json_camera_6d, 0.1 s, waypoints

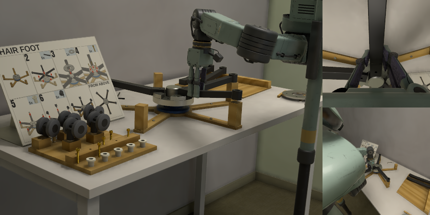R 125 -56 1808, -8 97 21, -65 11 -75, 32. Base. Camera 513, 3 -96 -26
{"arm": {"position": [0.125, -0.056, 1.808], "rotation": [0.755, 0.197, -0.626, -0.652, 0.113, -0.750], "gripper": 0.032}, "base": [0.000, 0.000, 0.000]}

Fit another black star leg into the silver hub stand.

{"arm": {"position": [0.124, -0.052, 1.807], "rotation": [0.755, 0.191, -0.628, -0.655, 0.162, -0.738], "gripper": 0.000}, "base": [0.000, 0.000, -0.001]}
